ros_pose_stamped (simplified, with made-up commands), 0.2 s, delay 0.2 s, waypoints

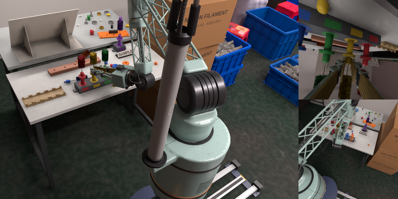R 753 50 883, 88 41 -23, -42 91 1, 18. Base. Camera -435 635 1858, 56 -49 -67, -57 -81 11
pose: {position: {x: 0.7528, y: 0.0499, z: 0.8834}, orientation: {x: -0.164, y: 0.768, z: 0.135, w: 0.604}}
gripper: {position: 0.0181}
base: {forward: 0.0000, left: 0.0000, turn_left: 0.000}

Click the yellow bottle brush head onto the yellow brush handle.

pose: {position: {x: 0.7529, y: 0.0502, z: 0.8795}, orientation: {x: -0.168, y: 0.772, z: 0.132, w: 0.599}}
gripper: {position: 0.0002}
base: {forward: 0.0000, left: -0.0004, turn_left: 0.000}
